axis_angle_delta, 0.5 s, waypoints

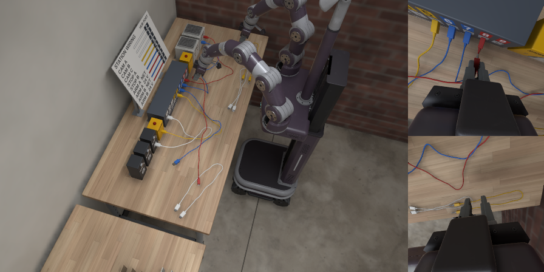R 352 -314 184, 22 -1 -98, 0 -100 1, 24. L 548 -46 99, 34 5 -94, 13 -99 0, 12. Base. Camera 133 1184 1551, 15 -50 -85, -96 -29 0

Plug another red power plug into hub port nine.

right position: 0.0 0.0 0.0; rotation: 0.96 0.15 0.24 0.1
left position: 2.4 -4.2 -3.4; rotation: -0.07 -0.03 -1.00 7.3; gripper: 0.0
